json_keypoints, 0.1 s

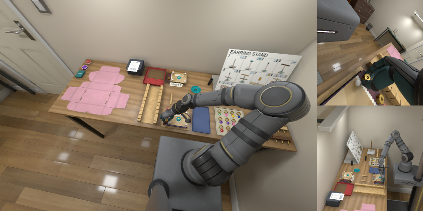R 294 167 41, 0 0 -100, -23 97 0, 13, tips 12 25 104, 19 52 106, 3 51 105. Base. Head 9 60. Camera 6 170 708, 50 8 -86, 16 -99 0
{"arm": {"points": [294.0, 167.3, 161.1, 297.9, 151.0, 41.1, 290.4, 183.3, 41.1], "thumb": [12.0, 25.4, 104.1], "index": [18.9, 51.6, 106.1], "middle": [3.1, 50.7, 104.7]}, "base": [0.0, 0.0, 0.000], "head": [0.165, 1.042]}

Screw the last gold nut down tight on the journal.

{"arm": {"points": [293.8, 166.9, 161.7, 296.6, 156.8, 41.8, 291.5, 176.5, 41.7], "thumb": [13.0, 29.4, 103.1], "index": [18.9, 48.6, 105.1], "middle": [3.1, 49.8, 104.7]}}
